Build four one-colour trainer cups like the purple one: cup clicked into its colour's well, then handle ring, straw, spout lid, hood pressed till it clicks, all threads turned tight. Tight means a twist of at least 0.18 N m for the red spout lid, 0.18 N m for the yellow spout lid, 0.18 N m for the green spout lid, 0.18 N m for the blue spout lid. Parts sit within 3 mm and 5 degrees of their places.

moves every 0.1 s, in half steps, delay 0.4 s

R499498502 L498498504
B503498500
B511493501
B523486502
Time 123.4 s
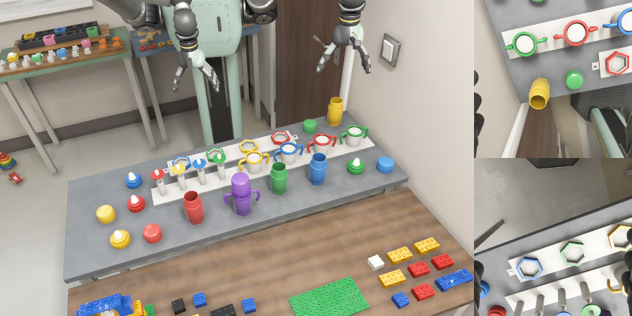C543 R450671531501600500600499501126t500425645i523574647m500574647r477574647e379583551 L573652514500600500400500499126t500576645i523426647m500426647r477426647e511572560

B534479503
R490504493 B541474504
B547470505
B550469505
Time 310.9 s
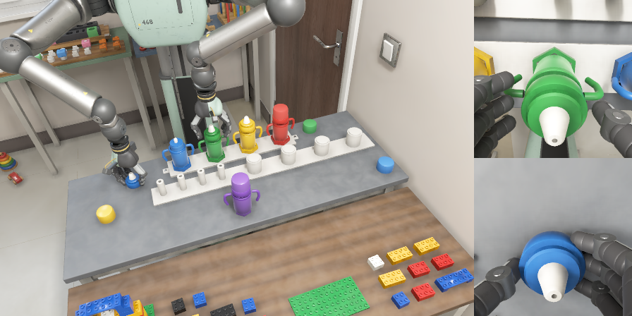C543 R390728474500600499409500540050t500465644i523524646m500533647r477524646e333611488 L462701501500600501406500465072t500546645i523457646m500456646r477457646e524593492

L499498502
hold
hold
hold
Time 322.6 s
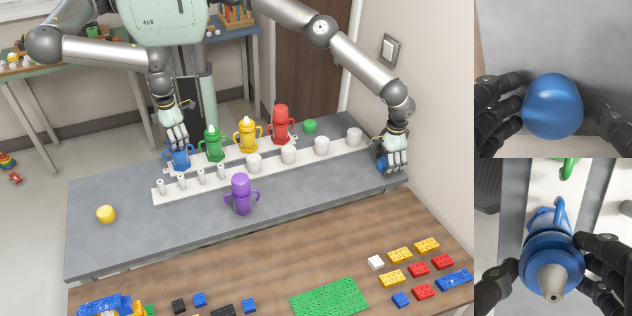C543 R431701492503600497556495417056t500461645i523527646m500535647r477526646e363601479 L611726477499600500474500597058t500542645i523465647m500466646r477466646e554624520

R497498501499384502500t500501500 Lt500473493i500513497m500517496r500511497
R499496502500386500500t500502500i500499500e517468502 Lt500456482i500521492m500527492r500520493
R497498501500384500500 Lt500454477i500522491m500531489r500523491
R497498501498384499500 Lt500454477i500523491m500535488r500526490
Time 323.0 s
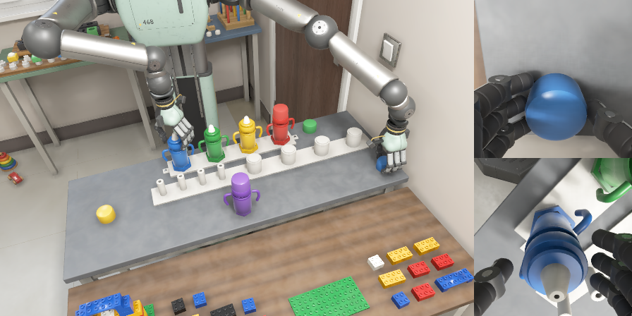C543 R431700492503600499596497471073t500453645i523544646m500544647r477543646e364597479 L611726477500600500474500596052t500539645i523474647m500469647r477475646e553624520

R496500503498384499500e516474504 Lr500527490
R499498502500382500500 Li500523491m500535487
R499498502499384502500 Lt500457479
R499498502498384499500e526472506
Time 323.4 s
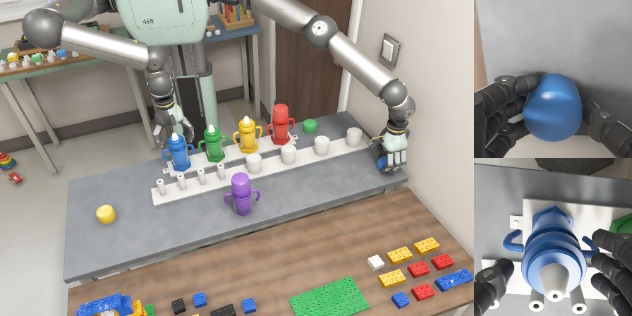C543 R431700492502600500584498555071t500454645i523543647m500543647r477543646e367590480 L611726477500600500474500596044t500531643i523480645m500470647r477477646e553624520

R496498503498386499500
R497498501498386499500
R497500501500384500500e527472509
R497498501500386500500
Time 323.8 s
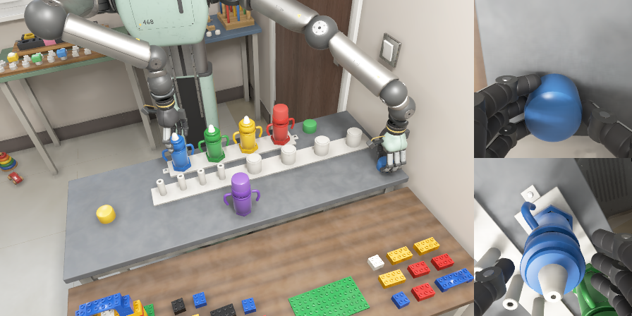C543 R431700492501600501510499600071t500455645i523543647m500543647r477543646e371585481 L611726477499600500474500596043t500531643i523481645m500471647r477478646e553624520

R499498502498386499500
R499498502498386499500e530472513
R496498503500384500500
R496498503500384500500
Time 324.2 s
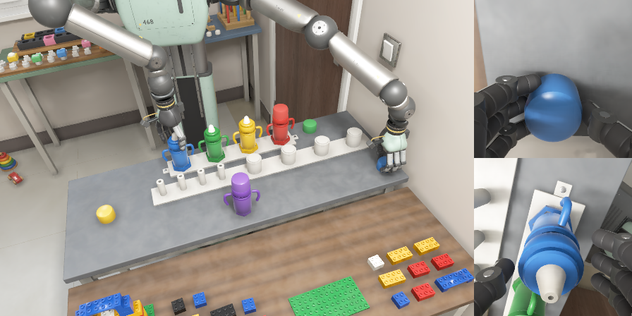C543 R431700492500600501429500570071t500455645i523543647m500543647r477543646e376578482 L611726477500600500474500597043t500531643i523481645m500471647r477478646e553624520

R498498504498384499500e518484509
R499498502498384499500e513496504
R497500501499384502500
R497500501500384500500e502498501
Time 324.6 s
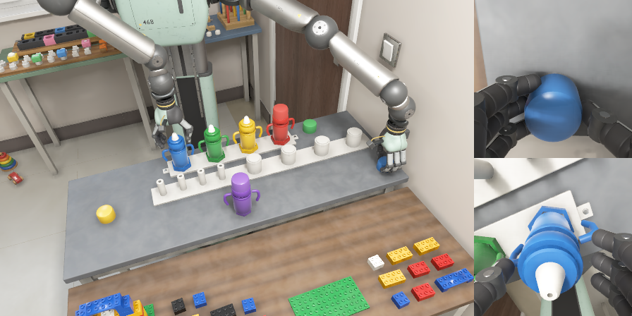C543 R431700492500600500400500491071t500455645i523543647m500543647r477543646e381571485 L611726477499600500474500597043t500531643i523481645m500471647r477478646e553624520

R496498503500390500500
R496498503498410499500
R499498502498432499500
R499498502500464500500
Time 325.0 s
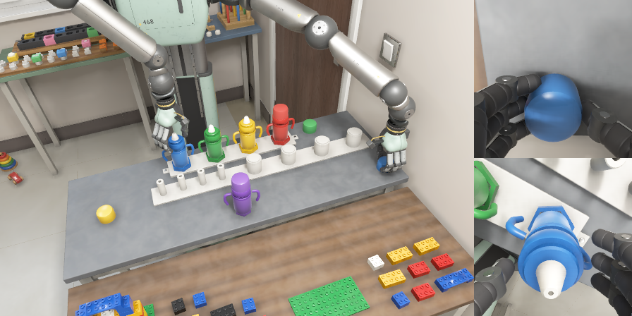C543 R431700492500600499444499417071t500455645i523543647m500543647r477543646e385568487 L611726477500600500474500596043t500531643i523481645m500471647r477478646e553624520

hold
hold
R497500501500500500500
hold
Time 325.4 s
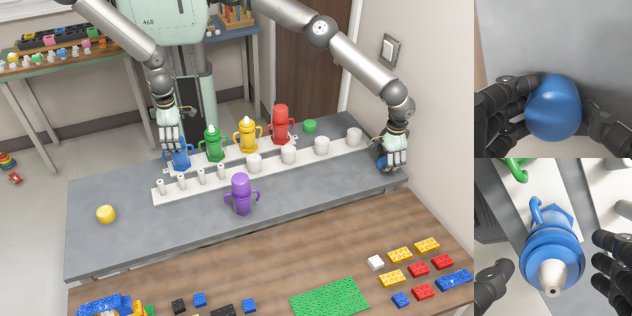C543 R431700492501600498502498400071t500455645i523543647m500543647r477543646e386566488 L611726477500600500474500596043t500531643i523481645m500471647r477478646e554624520

Rt500503500i500497500m500497500r500496500
R501498503t500507500i500493500m500493500r500493500
R503498504t500510500i500490500m500490500r500490500
Rt500507500i500494500m500494500r500494500
R499500502500514500500t500513498i500494499m500494499r500493499 Li500521492m500535487r500527489
R496500503500540500500t500529492i500486497m500485497r500486497
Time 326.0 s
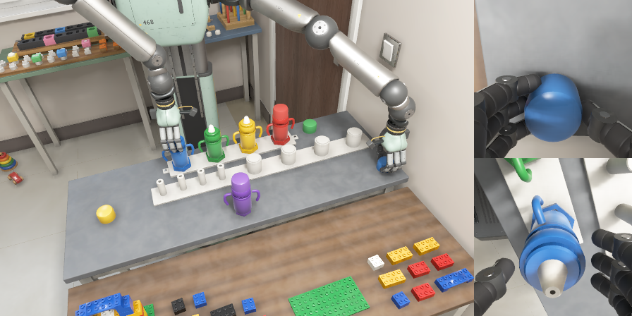C543 R431700492501600499504499400070t500455645i523543647m500543647r477543647e387566488 L611726477500600500474500597043t500531643i523481645m500471647r477478646e553624520

R497498501500568500500t500543481i500477494m500475494r500477494
R498498499500594500500t500544479i500478494m500471492r500479494
R496498498500610500500t500543479i500478494m500467491r500479494
R496498498500612500500t500538484i500481496m500470493r500482496
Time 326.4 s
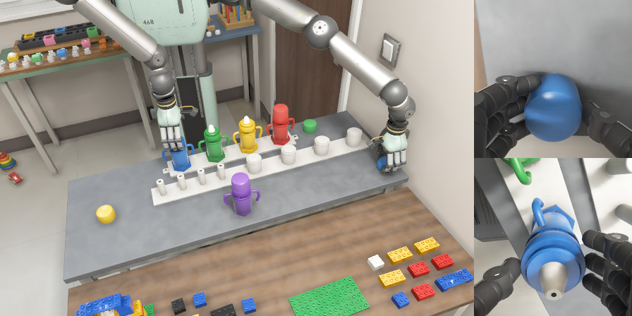C543 R431700492501600499499499400055t500463645i523534647m500536647r477534646e387566488 L611726477500600500474500596043t500531643i523481645m500471647r477478646e554624520

R496498500499614502500t500535486i500484496m500472493r500484496e481524488
R496498500499614502500t500532489i500486497m500475494r500487497
R495498502500612500500t500529490i500487497m500476495r500488497
R495498502500614500500t500527492i500489498m500477496r500489498
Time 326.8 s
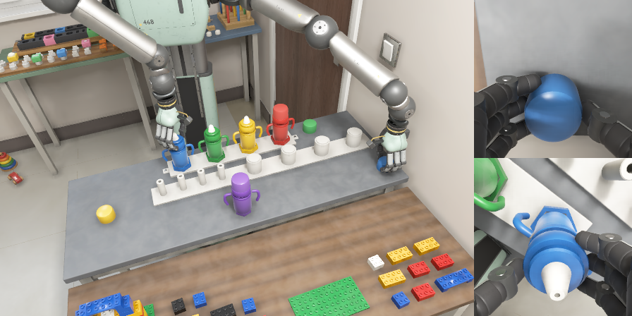C543 R432700493500600499438499421051t500468644i523528645m500537646r477528645e382572485 L611726477499600500474500596043t500531643i523481645m500471647r477478646e554624520

R494500504502612501500t500526492m500478496r500490498e482530491
R496500504502612501500t500525493i500490498m500479496r500491498
R496500504500614500500t500524493i500491498m500480496
R495500506500616500500r500492498e479532494
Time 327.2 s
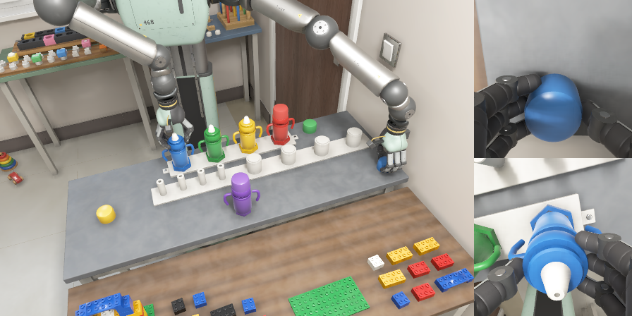C543 R432700492499600500400499496052t500467644i523528646m500536647r477528645e378578483 L611727477499600500474500596043t500531643i523481645m500471647r477478646e554624520

R496500507502612501500t500523493i500492498m500481496e480528495
R496500507502612501500t500523494e482532496
R498500508502614501500e482532496
R498500508500612500500e484530496
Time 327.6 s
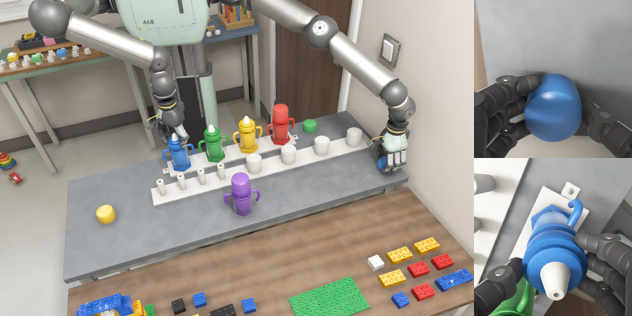C543 R432700492500600501432499574052t500466644i523528646m500536647r477527646e373585481 L611727477500600500474500596043t500531643i523481645m500471647r477478646e553624520

R498500508500614500500t500525493i500491498m500481496e487532498
R501500507503612499500e489528499
R501500507503612499500
R501500507500612500500
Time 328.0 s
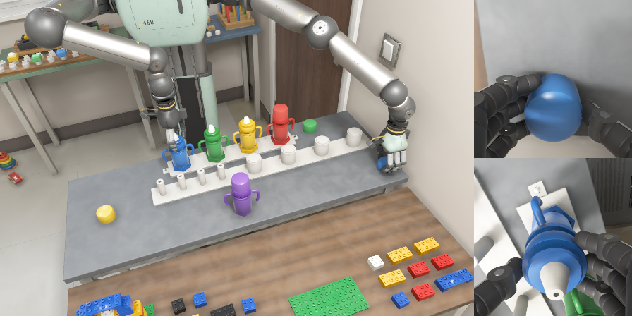C543 R431701492501600502511498599052t500466645i523528646m500536647r477527646e368591480 L611726477500600500474500597043t500531643i523481645m500471647r477478646e554624520

R501500507500612500500
R502500505501614498500e491528500 Lt500457480m500535486r500527488
R502500505501614498500e501504498
R502500505501612498500e508494497
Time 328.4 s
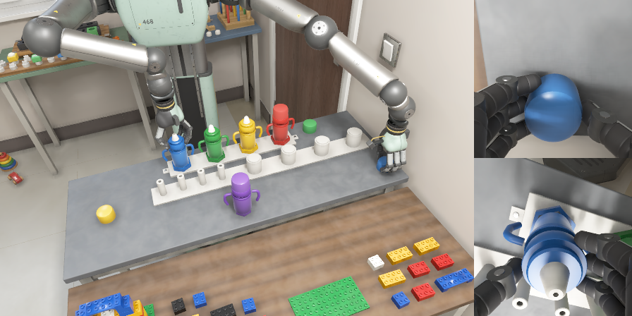C543 R431701492502600501583498555052t500466645i523528646m500536647r477527646e365597479 L611726477500600500474500596043t500531643i523481645m500471647r477478646e553624520

R502500505500600500500
R503500504500578500500
R503500504501550498500
R501500503501520498500
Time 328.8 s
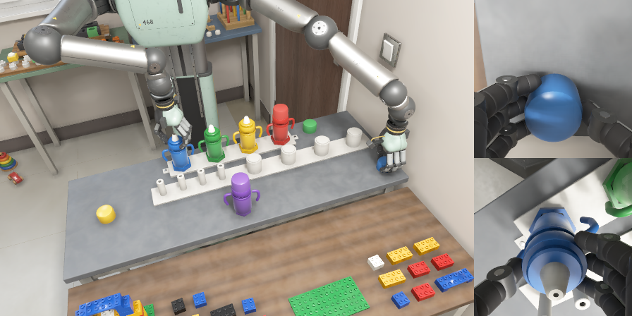C543 R431701492503600499596497473052t500466645i523528646m500536647r477527646e363601479 L611726477500600500474500597043t500532643i523481645m500471647r477479646e553625520

hold
hold
Rt500512497i500496499m500490498r500496499
Rt500501500i500500501m500500501r500499500
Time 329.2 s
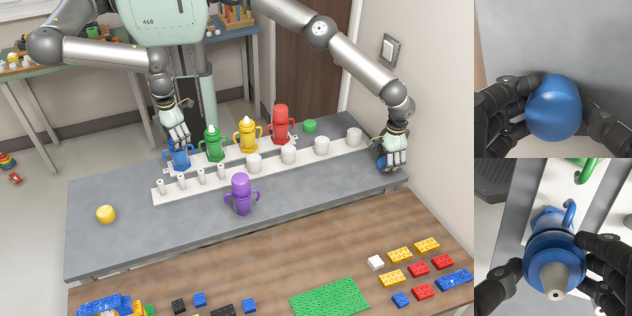C543 R431701492502600499565498424052t500466645i523528646m500536647r477527646e363603479 L611726477500600500474500596043t500532644i523481645m500471647r477479646e553625520

Rt500499500i500501500m500501500r500501500
R501500503500496500500
R501500503500476500500t500500499i500501500m500501500r500501500
R499500502500452500500t500499500i500502500m500501500r500502500e507486499
R499498502500428500500t500496500i500505500m500505500r500506500
R499498502500410500500t500492500i500512500m500508499r500514500
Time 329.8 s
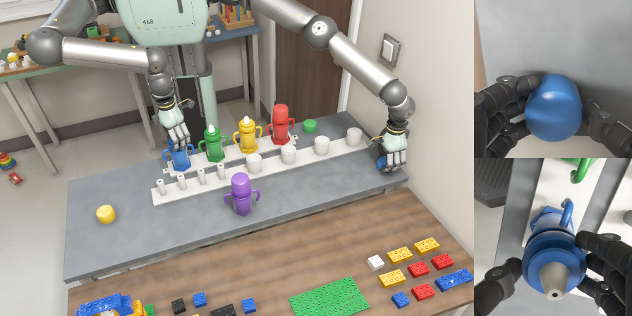C543 R431701492502600499563498422056t500464645i523529646m500537647r477528646e363603479 L611726477500600500474500596043t500532644i523481645m500471647r477479646e553625520

R497498501500404500500t500490500i500512500r500514500e507480499
R496498500500400500500t500493501m500504500r500509501
R496498503500400500500t500498500m500501500e513474500
R496498503500402500500m500499500
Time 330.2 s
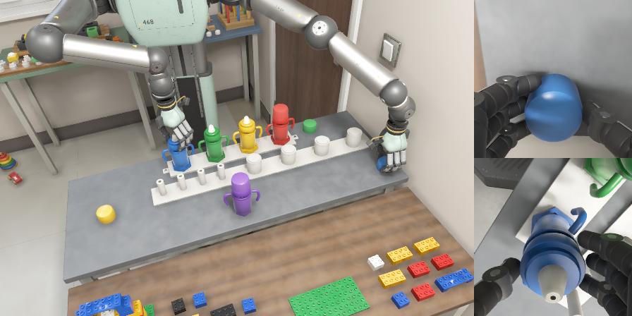C543 R432701492502600500589498455061t500461645i523532646m500540647r477532646e364600479 L611726477499600500474500597043t500532644i523481645m500471647r477479646e553625520

R497498501498400499500m500498500
R499500502501402498500t500501500e513476502
R499498502501402498500
R497498501498404499500
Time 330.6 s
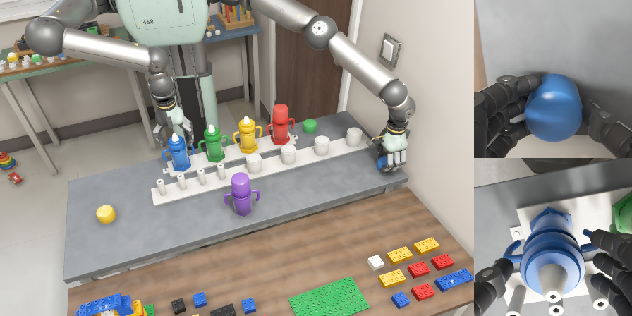C543 R431701492501600501596498529073t500454645i523542646m500545647r477543647e366596479 L611726477500600500474500596043t500532644i523481645m500471647r477479646e553625520

R496498503498424499500
R496498503500446500500
R497498501500470500500
R499500502500490500500
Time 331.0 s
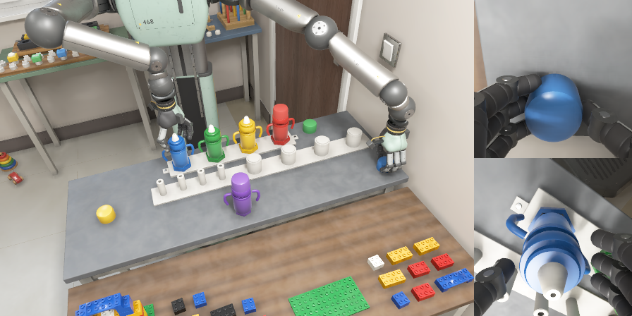C543 R431701492501600501550498587071t500455645i523542646m500543647r477543647e369590480 L611726477500600500474500597043t500532644i523481645m500471647r477479646e553625520

hold
hold
Rt500502500i500498500m500498500r500498500
R497498501t500505500i500495500m500495500r500495500
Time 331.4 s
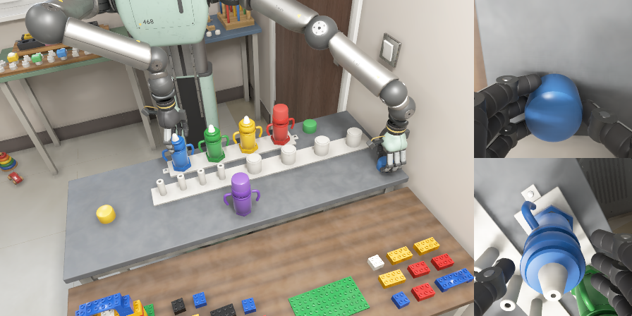C543 R431701492501600501518499598070t500455645i523542646m500543647r477543647e370587480 L611726477500600500474500596043t500532644i523481645m500471647r477479646e553625520

Rt500509500i500491501m500492500r500492500
R499498502500504500500t500511500i500490500m500489500r500489500
R499498502500526500500t500505500i500495500m500495500r500495500e498502499
R499500502498550499500t500501500i500496500m500499500r500495500
R496500503498576499500t500509498i500496499m500495499r500496499
R496500503501594498500t500529492i500486497m500484497r500486497e487522498
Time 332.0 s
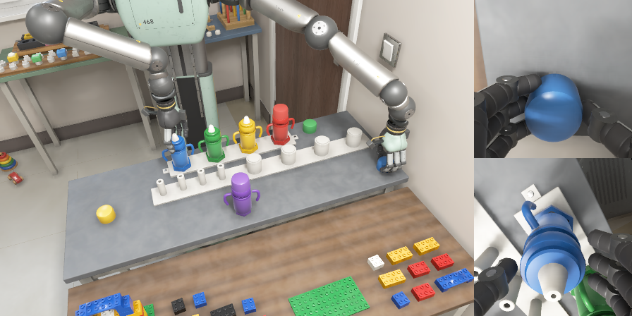C543 R431701492501600501517499598063t500459645i523538646m500539647r477539647e370588480 L611726477500600500474500596043t500532644i523481645m500471647r477479646e553625520

R498500504501602498500t500544481i500478494m500475494r500478494
R500498504500604500500t500545478i500478494m500471492r500479494
R500498504500602500500t500542481m500470492
R502498505498604499500t500537485i500482496m500474494r500485496e498520499
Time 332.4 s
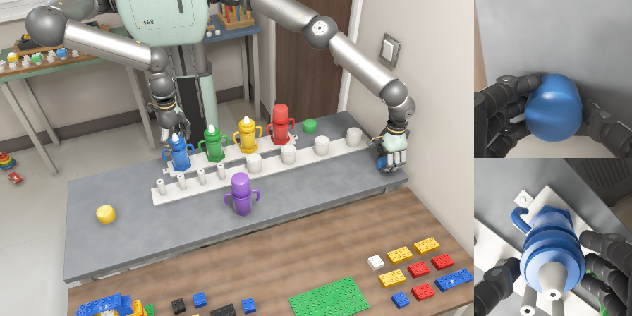C543 R431701492501600500551499586055t500463645i523531646m500536647r477532647e369590480 L611727477499600500474500597043t500532644i523481645m500471647r477479646e553625520

R502498505498604499500t500531489i500486497m500479496r500488497
R503498504500604500500t500526492i500488498m500482497r500491498
R501496503500604500500t500523494i500490498r500493499 Lt500457481i500520493m500535485
R502496501500600500500t500521495i500491498r500493499e507518499
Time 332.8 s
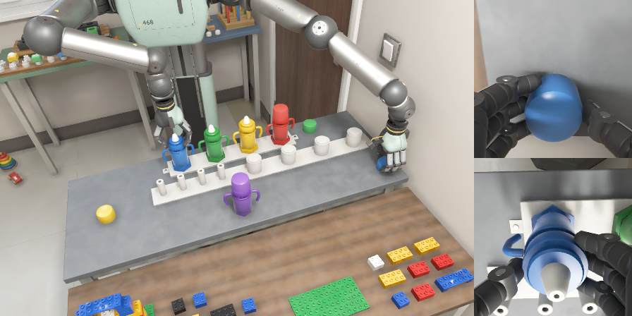C543 R431702492502600500597498525050t500467644i523527645m500536646r477527645e365596479 L611726477500600500474500597043t500532644i523481645m500471647r477479646e553625520

R502498501499584502500t500520495i500492498m500482497r500493499
R497498496497562501500t500520495i500496499m500483497r500490498
R496498498498536499500t500519496i500499500m500484497
Rt500518496r500491498
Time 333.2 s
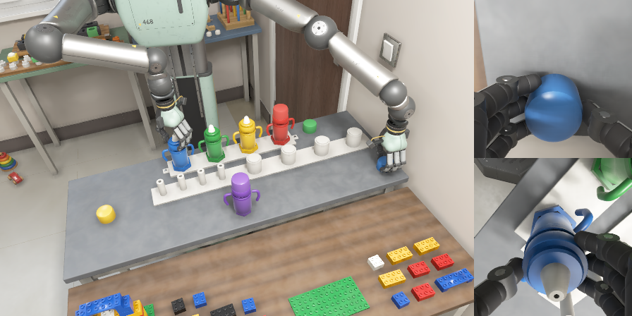C543 R431701492502600498586497449051t500467644i523527646m500536647r477528646e364601479 L611726477500600500474500596043t500532644i523481645m500471646r477479646e553625520

Rm500485497
Rt500517496i500500499r500491498
Rt500513497i500500499m500489498r500493498 L496494504
Rt500504499i500500501m500496499r500498499 L493486505
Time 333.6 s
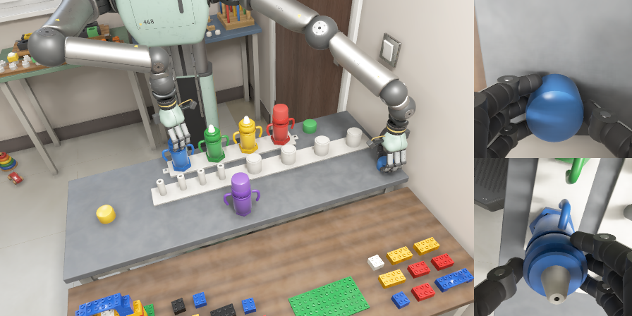C543 R432701493501600498555497417052t500466645i523524645m500536647r477530647e364603479 L611726477499600500474500596043t500533644i523482645m500472646r477479645e553625520

Rt500499500i500500501m500501500r500501500 L488476505500502500500
L471462508500504500500
Ri500501499m500501500r500501500 L455446509500506500500
Rt500501500m500501500r500502500 L447434507500510500500
Rt500498500i500503500m500503500r500504500 L429430507499512502500
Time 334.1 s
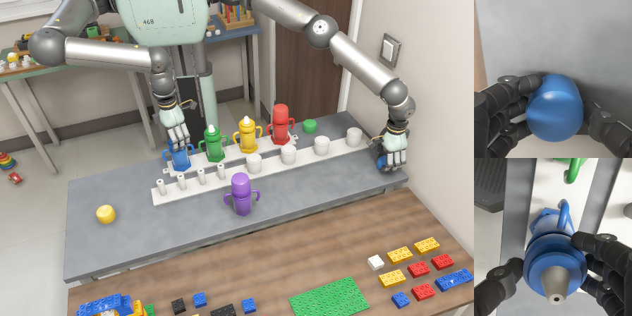C543 R432701493501600498554497416053t500465645i523525645m500536647r477530646e364603479 L611726477500600500474500596043t500533644i523482645m500472646r477479645e554623520

Rt500494500i500510500m500506500r500508500 L414428506499514502500
R496498498t500489500i500519501m500509500r500511500 L404424508502516501500
R497490501t500487500i500520500m500511500r500512500e507486499 L384410509502520501500
R497478501t500488500i500516500m500511500r500512500 L373406513502522501500
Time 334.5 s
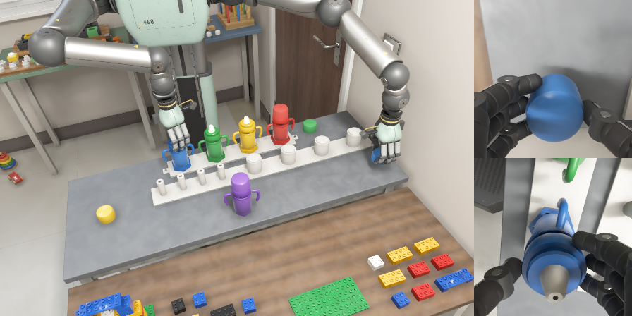C543 R431701493501600497554497416056t500463645i523526646m500537647r477531647e364603479 L603715478500600500478500598043t500533644i523482645m500472646r477479645e565612534

R494466499500500500500t500493500r500509500e502454501 L386424514501520503500
R491456496m500503500e495450502 L401446511501516503500
R489452490e487460504 L411460507502514501500e496478489
R471438468m500498500e466440510 L395470508502518501500e496472478
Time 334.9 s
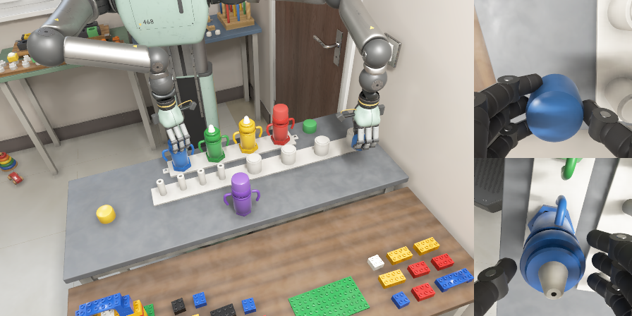C543 R431701492501600497553497416073t500455645i523542646m500546647r477542647e364602479 L583698479500600500490500600043t500533644i523482645m500472646r477479645e571604548

R445426444e444418519 L375480509499520502500e492478471
R426436425503500499500e425438525 L360492515501524503500e487476455
R414456412e420468525 L359496514502524501500e479466440
R409478405e431488521 L360498513502522501500e472466430
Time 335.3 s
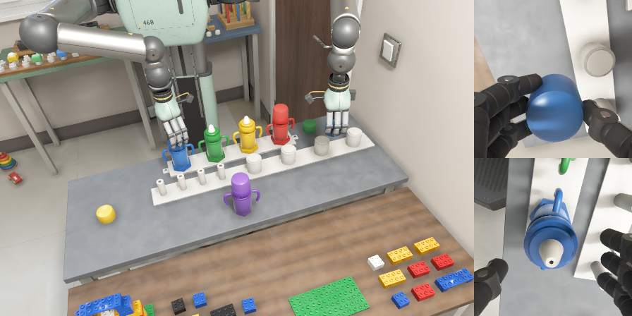C543 R430692491501600497553497416086t500448645i523550646m500552647r477550647e363593480 L560685482500600500504500600043t500533644i523482645m500472646r477479645e572600551

R409492401e444498519 L361498513501524503500e461462418
R411500404502500501500e459502515 L364500513499524502500e450466408
R410498403 L361500513499524502500e439474403
R410498403 L360500515501524503500e424482397
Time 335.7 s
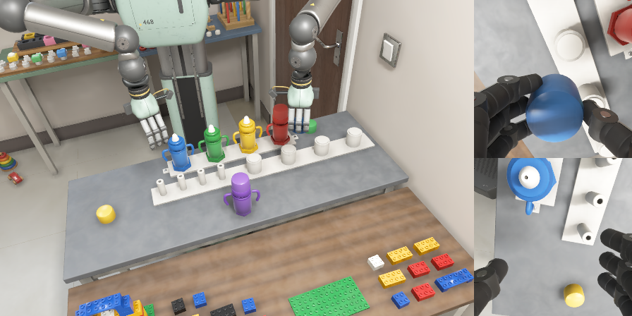C543 R415679475501600498554498416085t500448645i523551646m500551647r477550647e347579485 L532683484500600500521500598043t500533644i523482645m500472646r477479645e569594542

R409500405 L360498515502524501500e411486395
R416500413 L361498513500522500500e398488400
R428500426 L362498512499522502500e393494411
R450504448499500502500 L361498513499524502500e380496418
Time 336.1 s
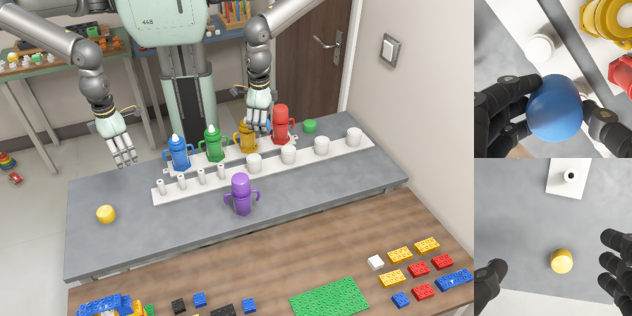C543 R396678453501600500554499416085t500448645i523551646m500551647r477550647e336579489 L501683486500600500538500593043t500533644i523482645m500472646r477479645e558586523

R473510473 L363498514499524502500e374498430
R489508490e508520493 L365498515501522503500e369500444
L372498514502522501500
L394498512500518500500
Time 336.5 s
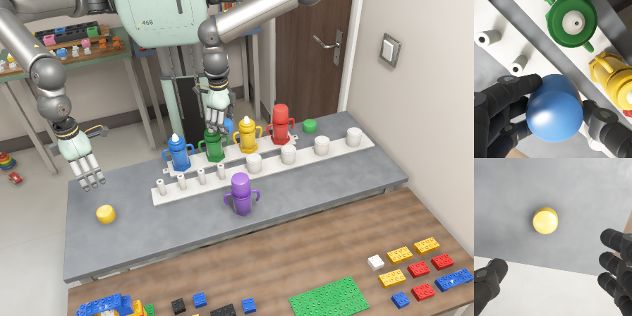C543 R377678433501600500554499416085t500448645i523551646m500551647r477550647e335580489 L471683489501600500554500584043t500533644i523482645m500472646r477479645e536583501

R501498503500500500500 L423500511499514502500
L459508506
L486518502499504502500
L499524502
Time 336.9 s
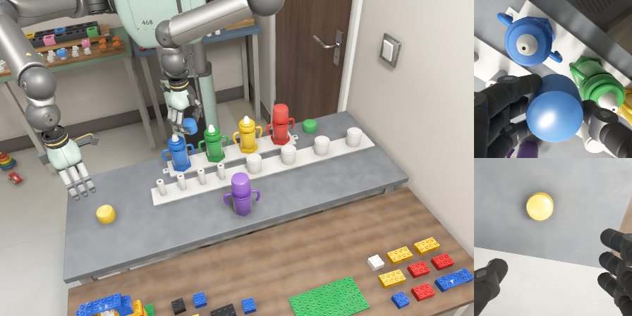C543 R373680428501600500553500415085t500448645i523551646m500551647r477550647e335583488 L441683491501600501568499574043t500533644i523482645m500472646r477479645e507583488

L503524504
L504514502
hold
L501500503
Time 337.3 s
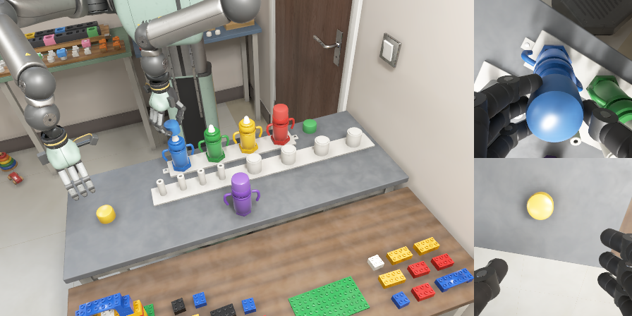C543 R373680429501600500553500415085t500448645i523551646m500551647r477550647e336583488 L429685492501600500573499569043t500533644i523482645m500472646r477479645e496585485

hold
hold
Lt500454479
R503498504 L504498502
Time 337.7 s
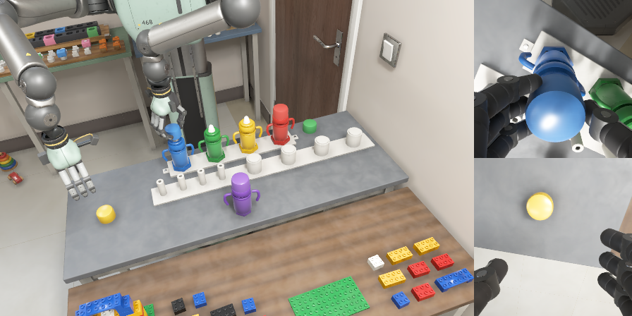C543 R373680428501600500553500415085t500448645i523551646m500551647r477550647e335583488 L429689492500600500573500569044t500533644i523481645m500472646r477479645e495588485

R504498504 L507500499
L507500499
R505498503
hold
hold
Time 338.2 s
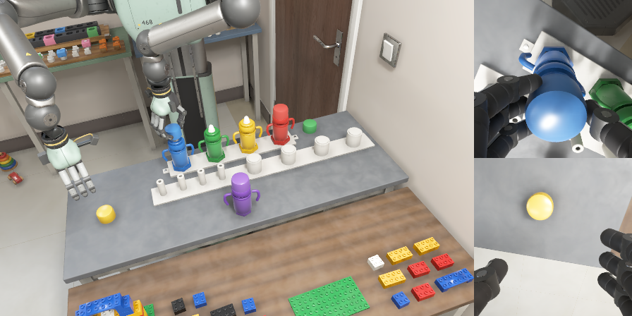C543 R373680429501600500553500415085t500448645i523551646m500551647r477550647e335583488 L429689492500600500573500569045t500534645i523481645m500471646r477479645e495588485

L501500503
L501504503
L499508502501500503500
L499516502
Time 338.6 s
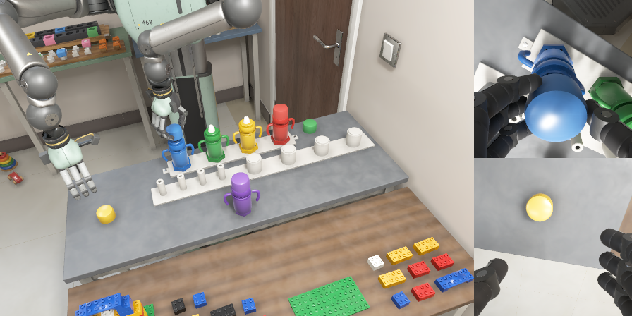C543 R374680429501600500553500415085t500448645i523551646m500551647r477550647e336583488 L430689492500600500573500569046t500534645i523481645m500471646r477479645e496588485

L501520503
L501520503e496508498
L501518503
L501518503
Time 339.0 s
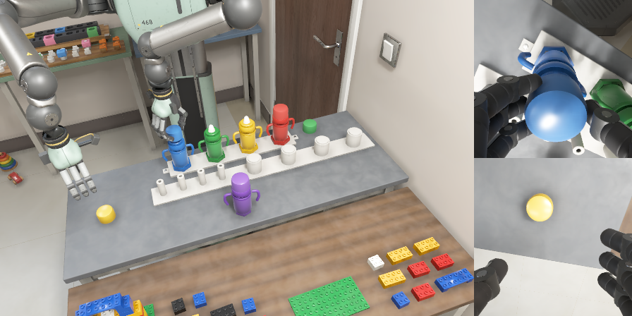C543 R374680429501600500553500415085t500448645i523551646m500551647r477550647e336583488 L430691492499600501573500569046t500535645i523481645m500471646r477479645e496589485

L501518503
R501498503 L503526504
L503532504t500452475i500521491m500531490r500523491
L501532503
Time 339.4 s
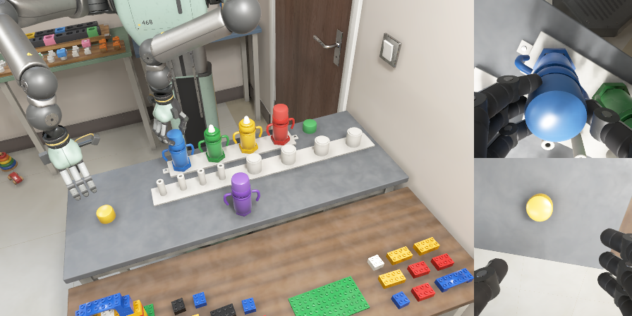C543 R374680429501600500553500415085t500448645i523551646m500551647r477550647e336583488 L430695492499600501573500569046t500535645i523481645m500471646r477479645e495591484

hold
L502526505
L503520504
L503512504
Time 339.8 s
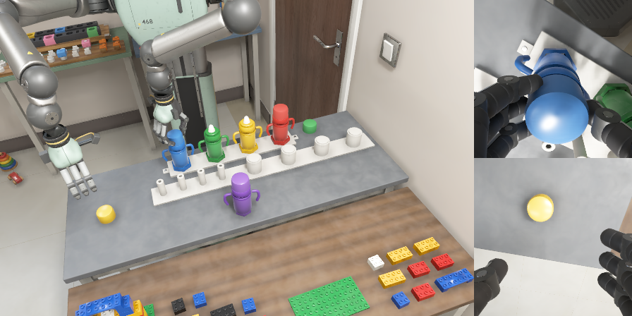C543 R374680429501600500553500415085t500448645i523551646m500551647r477550647e336583488 L430696491499600500573501568047t500536644i523482644m500471646r477480644e495592484

L503506504
L503506504
hold
hold
